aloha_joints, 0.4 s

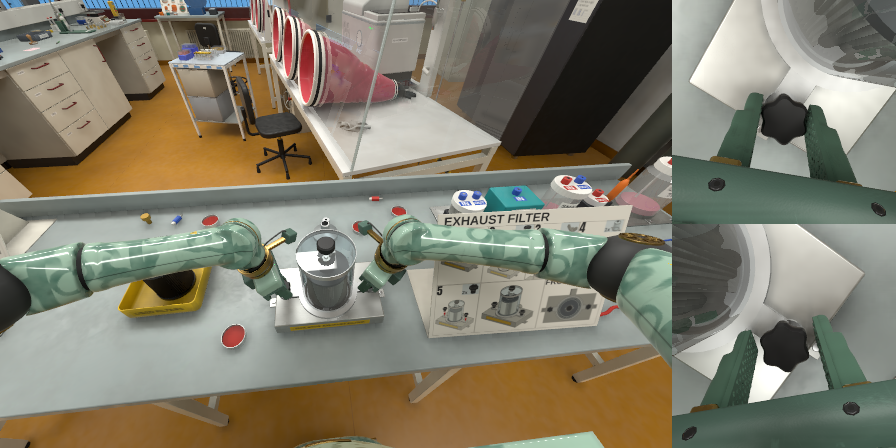R joints 66 39 -89 105 78 -75 44, 451 -120 72, 20 21 -96, 73 -68 0, 45. L joints 72 34 -95 99 88 -70 19, 449 89 74, 10 -26 -96, -93 -36 0, 34. Torso joints 400. Base. Camera 126 -7 618, 69 -7 -72, -9 -100 0
[1.260, 0.592, -1.661, 1.731, 1.531, -1.225, 0.332, 0.31, 1.150, 0.681, -1.552, 1.825, 1.364, -1.308, 0.767, 0.41, 0.400, 0.000, 0.000, 0.000]

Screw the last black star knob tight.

[1.264, 0.513, -1.614, 1.523, 1.888, -1.383, -0.617, 0.22, 1.173, 0.686, -1.548, 1.750, 1.539, -1.253, 0.225, 0.28, 0.400, 0.000, 0.000, 0.000]
